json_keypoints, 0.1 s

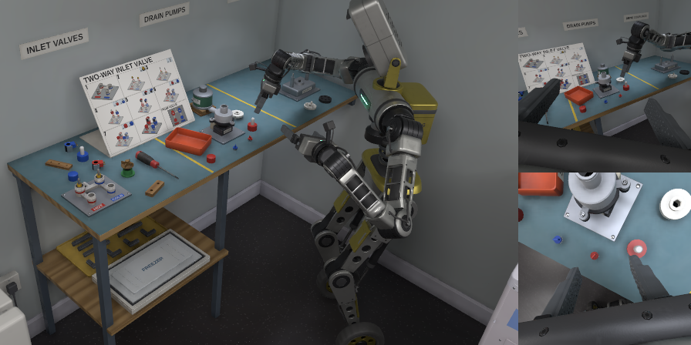R 435 -249 137, 34 -1 -94, -18 -98 -6, 62. L 388 229 304, 28 -96 -7, -91 -25 -34, 110. Base. Camera 799 1651 1154, -17 -81 -57, -99 15 8
{"right": {"points": [393.5, -248.0, 249.2, 442.1, -208.7, 138.8, 427.5, -289.5, 134.3]}, "left": {"points": [353.6, 343.3, 312.1, 328.7, 212.6, 281.9, 446.9, 244.6, 325.5]}, "base": [0.0, 0.0, 0.000]}

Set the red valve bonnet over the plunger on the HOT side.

{"right": {"points": [410.4, -270.1, 227.2, 445.7, -231.5, 111.7, 426.2, -311.3, 108.3]}, "base": [0.2, 0.1, 0.000]}
